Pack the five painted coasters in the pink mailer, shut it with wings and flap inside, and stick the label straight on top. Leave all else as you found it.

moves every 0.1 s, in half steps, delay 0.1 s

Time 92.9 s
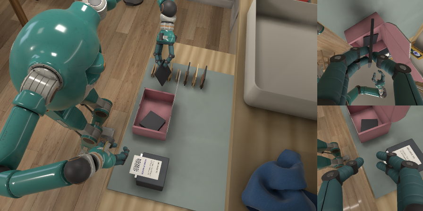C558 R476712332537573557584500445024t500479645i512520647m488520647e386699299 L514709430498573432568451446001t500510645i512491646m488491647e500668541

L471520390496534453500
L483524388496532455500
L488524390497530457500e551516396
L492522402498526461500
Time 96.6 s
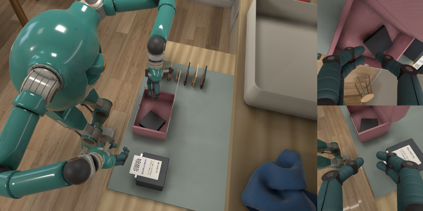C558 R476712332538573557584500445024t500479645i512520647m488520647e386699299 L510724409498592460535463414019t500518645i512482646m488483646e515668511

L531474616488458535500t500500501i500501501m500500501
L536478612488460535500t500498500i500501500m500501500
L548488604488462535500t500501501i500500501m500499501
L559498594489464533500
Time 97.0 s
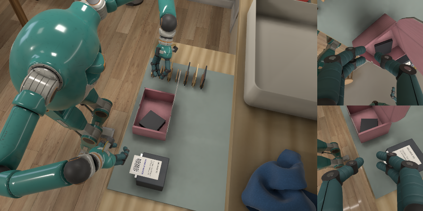C558 R476712332538573557584500445024t500479645i512520647m488520647e386699299 L518718436488585448571471436016t500517645i512484646m488484646e503669538

L572510582491466530500
L584520574492466528500
L591528568493468525500
L591530563493470523500
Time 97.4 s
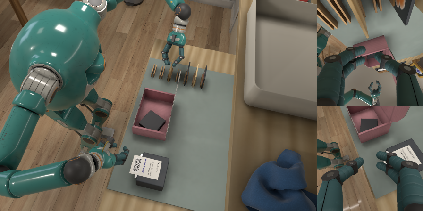C558 R476712332538573557584500445024t500479645i512520647m488520647e386699299 L533721451484578440588483455017t500517646i512483647m488483647e497673546

L588530558493472523500
L578528553492474521500e510516491
L559520540495480516500e511510488
L539512525497486509500e510512491
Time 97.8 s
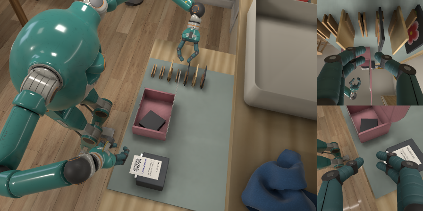C558 R477712332538573557584500445024t500479645i512520647m488520647e386699299 L551726463484572432597497474017t500517646i512483647m488483647e499677544

L518508511
hold
L500498500
hold
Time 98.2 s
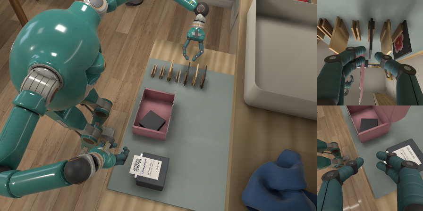C558 R476712332538573557584500445024t500479645i512520647m488520647e386699299 L554727465485570431598500478017t500517646i512483647m488483647e500678543

L499502498
L498510492
L495520485
L495526477
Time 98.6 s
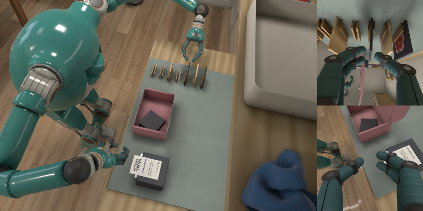C558 R476712332538573557584500445024t500479645i512520647m488520647e386699299 L554730463485570431598500478017t500517646i512483647m488483647e500679543

L494530475
L495528477
L494524481t500495500i500505500m500505500
L496514489m500506500
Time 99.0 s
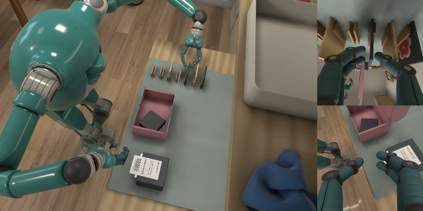C558 R477712332538573557584500445024t500479645i512520647m488520647e386699299 L553735458485571431598500478015t500517646i512484647m488484647e501682541

L499504496t500495500i500506500m500506500
Lt500495500i500506500m500506500
Lt500495500i500506500m500506500
Lt500497500i500506500m500506500
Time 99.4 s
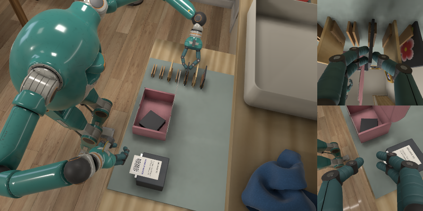C558 R476712332538573557584500445024t500479645i512520647m488520647e386699299 L552736458485571431598500478004t500511646i512491647m488490647e502682541

Lt500497498i500502498m500503498
Lt500493496i500504497m500505497
Lt500489494i500507496m500507496
hold
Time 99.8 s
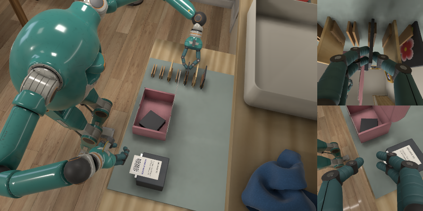C558 R476712332538573557584500445024t500479645i512520647m488520647e386699299 L553735458485571431598500478001t500510645i512492646m488491647e502682541

Lt500490496
hold
L500498500
hold
L499496498
L500484500
L500466500
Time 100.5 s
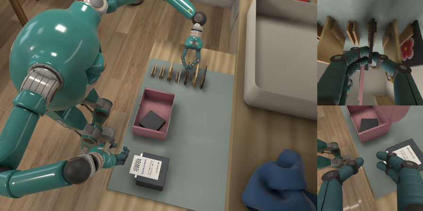C558 R477712332538573557584500445024t500479645i512520647m488520647e386699299 L553734458485571431598500478001t500510645i512492646m488491647e502682541

L502440499
L500422500
L497412497
L489414493499504496500
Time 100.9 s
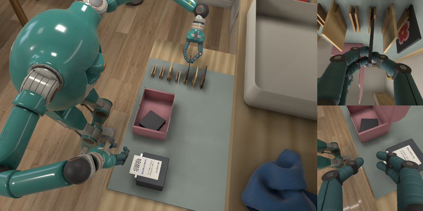C558 R477712332538573557584500445024t500479645i512520647m488520647e386699299 L552716457485571431598499478001t500510645i512492646m488491647e501676542

L463436476500512485500
L437462459498518475500
L414480446497524465500
L400490437497530459500e479478519
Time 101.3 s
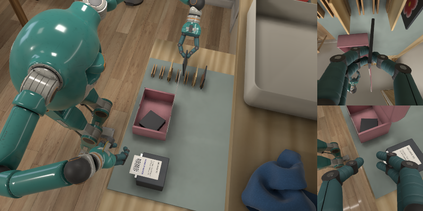C558 R476712332537573557584500445024t500479645i512520647m488520647e386699299 L537709448490573432591479464001t500510645i512492646m488491647e497670545

L395496433497532457500e485478511
L398498430497532457500
L409500426496530459500
L422504420496530459500
